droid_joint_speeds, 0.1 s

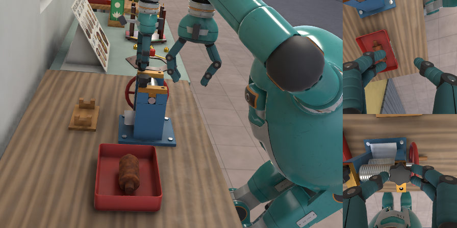R joints 157 52 -110 93 129 -79 151, 501 -60 208, 0 1 -100, 0 -100 -1, 38, tips 0 -28 145, 12 27 146, -12 26 146. L joints 135 81 -67 115 -58 107 -128, 406 207 271, 1 0 -100, -95 31 -1, 49, tips 0 34 145, 12 -32 147, -12 -32 146. Torso joints 353. Base. Camera 580 1059 590, -15 -89 -44, -99 10 12

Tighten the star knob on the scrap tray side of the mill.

[-0.43, 0.11, 0.65, 0.01, -0.40, -0.33, -2.01, 0.69, 0.000, 0.000, 0.000, 0.000, 0.000, 0.000, 0.000, 0.000, 0.000, 0.00, 0.00, 0.00, -0.01, 0.00, 0.01, 0.00, 0.61, 0.000, 0.000, 0.000, 0.000, 0.000, 0.000, 0.000, 0.000, 0.000, -0.002, 0.000, 0.000, 0.00]
